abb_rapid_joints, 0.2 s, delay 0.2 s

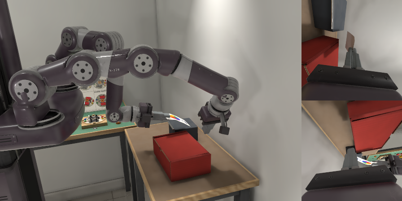R joints 4 75 0 45 -144 -73 63, 608 -107 151, -9 57 -82, -99 -14 2, 0. L joints -38 46 40 104 41 -85 -83, 487 43 159, 97 7 -21, 21 1 98, 0. Torso joints 772. Base. Camera 308 -913 543, 12 95 -30, 99 -14 -7
T_ROB_R: MoveAbsJ [4.4,75.1,0.2,45.0,-144.4,-72.6,63.2], vmax, fine, tool0;
T_ROB_R: g_MoveTo 0.0;
T_ROB_L: MoveAbsJ [-37.7,46.3,39.6,104.2,40.8,-85.4,-83.1], vmax, fine, tool0;
T_ROB_L: g_MoveTo 0.3;
Set_torso [771.6];
Set_base [0.0,0.0,0.0];

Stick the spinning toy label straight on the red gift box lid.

T_ROB_R: MoveAbsJ [4.4,75.0,0.3,45.1,-144.3,-72.4,63.2], vmax, fine, tool0;
T_ROB_L: MoveAbsJ [-52.3,51.8,33.0,94.4,58.6,-76.9,-90.4], vmax, fine, tool0;
T_ROB_L: g_MoveTo 0.0;
